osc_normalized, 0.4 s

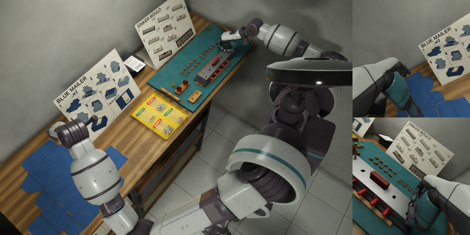R 477 -667 66, 5 1 -100, 100 6 5, 7, tips 24 38 133, 27 75 135, 9 56 80. L 728 371 264, 0 0 -100, -100 0 0, 119, tips 21 13 152, 30 -130 154, 6 -130 154. Base. Camera 91 633 1342, 26 -47 -84, -86 -52 3

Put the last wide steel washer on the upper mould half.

[0.004, 0.047, 0.172, -0.007, 0.011, -0.001, 0.84, 0.000, 0.001, 0.000, -0.006, 0.014, 0.000, 0.000, -0.009, 0.072, 0.000, 0.000, 0.000, 0.000, 0.000, 0.000, -1.00, 0.000, 0.000, 0.000, 0.000, 0.000, 0.000, 0.000, 0.000, 0.000, 0.000, 0.000, 0.000]
